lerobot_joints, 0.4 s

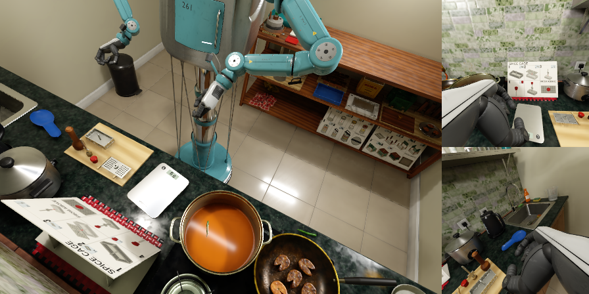R joints -46 72 -32 119 122 62 28, 237 -403 1115, 77 36 -52, 33 -93 -16, 11, tips 17 29 106, 18 65 108, 6 43 75. L joints 58 56 -101 131 -3 -59 136, 377 120 1198, 19 -59 -79, -95 -31 0, 11, tips 18 -28 106, 18 -65 107, 6 -43 74. Torso joints 636. Base. Camera 945 417 1841, -58 -18 -80, -40 91 9
{"right_j1.pos": -45.5, "right_j2.pos": 71.7, "right_j3.pos": -32.0, "right_j4.pos": 118.8, "right_j5.pos": 122.2, "right_j6.pos": 62.2, "right_j7.pos": 28.1, "right_grip.pos": 11, "right_thumb_x.pos": 17.3, "right_thumb_y.pos": 28.7, "right_thumb_z.pos": 106.0, "right_index_x.pos": 17.6, "right_index_y.pos": 65.4, "right_index_z.pos": 107.7, "right_middle_x.pos": 6.1, "right_middle_y.pos": 43.4, "right_middle_z.pos": 74.5, "left_j1.pos": 57.7, "left_j2.pos": 55.8, "left_j3.pos": -101.0, "left_j4.pos": 131.3, "left_j5.pos": -2.8, "left_j6.pos": -58.7, "left_j7.pos": 136.0, "left_grip.pos": 11, "left_thumb_x.pos": 17.8, "left_thumb_y.pos": -28.2, "left_thumb_z.pos": 106.1, "left_index_x.pos": 17.6, "left_index_y.pos": -65.3, "left_index_z.pos": 107.4, "left_middle_x.pos": 6.2, "left_middle_y.pos": -43.2, "left_middle_z.pos": 74.5, "t1.pos": 636.4, "forward.pos": 0.0, "left.pos": 0.0, "turn_left.pos": 0.0}

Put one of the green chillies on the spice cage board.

{"right_j1.pos": -38.6, "right_j2.pos": 66.1, "right_j3.pos": -31.4, "right_j4.pos": 121.0, "right_j5.pos": 102.4, "right_j6.pos": 41.1, "right_j7.pos": 38.0, "right_grip.pos": 11, "right_thumb_x.pos": 17.4, "right_thumb_y.pos": 28.1, "right_thumb_z.pos": 106.1, "right_index_x.pos": 17.6, "right_index_y.pos": 65.3, "right_index_z.pos": 107.6, "right_middle_x.pos": 6.1, "right_middle_y.pos": 43.4, "right_middle_z.pos": 74.7, "left_j1.pos": 57.8, "left_j2.pos": 55.8, "left_j3.pos": -101.0, "left_j4.pos": 131.5, "left_j5.pos": -2.7, "left_j6.pos": -58.8, "left_j7.pos": 135.9, "left_grip.pos": 12, "left_thumb_x.pos": 17.8, "left_thumb_y.pos": -28.1, "left_thumb_z.pos": 106.1, "left_index_x.pos": 17.6, "left_index_y.pos": -65.3, "left_index_z.pos": 107.5, "left_middle_x.pos": 6.1, "left_middle_y.pos": -42.8, "left_middle_z.pos": 74.4, "t1.pos": 635.6, "forward.pos": 0.0, "left.pos": 0.0, "turn_left.pos": 0.0}
